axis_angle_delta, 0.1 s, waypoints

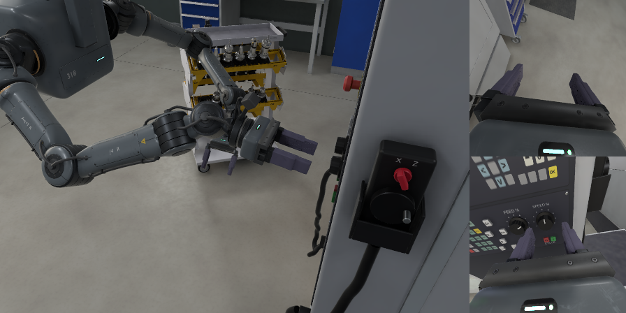R 841 -257 1428, 98 3 -17, 3 -100 0, 55. L 459 145 988, 1 -73 -68, -100 -7 6, 94. Camera 925 -850 1855, -30 75 -59, 93 38 1

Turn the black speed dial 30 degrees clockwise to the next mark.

right position: 3.9 0.6 -0.5; rotation: -0.56 0.62 0.55 0.3
left position: 0.0 0.0 0.0
